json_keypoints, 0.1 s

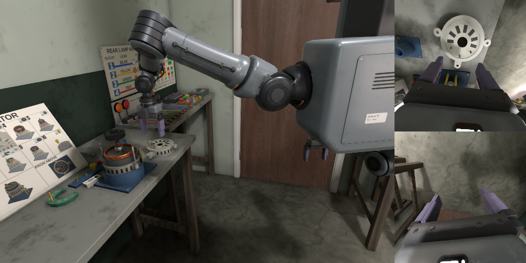R 480 -203 645, 0 0 -100, 0 100 0, 94. L 319 636 945, 0 0 -100, -46 -89 0, 78. Base. Camera -547 474 1288, 92 -3 -38, -6 -100 -7
{"right": {"points": [479.8, -202.8, 764.9, 479.8, -259.9, 644.9, 479.8, -145.9, 644.8]}, "left": {"points": [319.2, 635.5, 1065.4, 296.5, 592.2, 945.4, 341.6, 679.3, 945.5]}, "base": [0.0, 0.0, 0.000]}

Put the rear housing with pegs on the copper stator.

{"right": {"points": [480.0, -203.0, 765.2, 480.0, -260.0, 645.2, 480.0, -146.0, 645.2]}, "left": {"points": [330.9, 628.3, 1044.3, 308.7, 585.2, 924.1, 353.8, 672.3, 924.6]}}
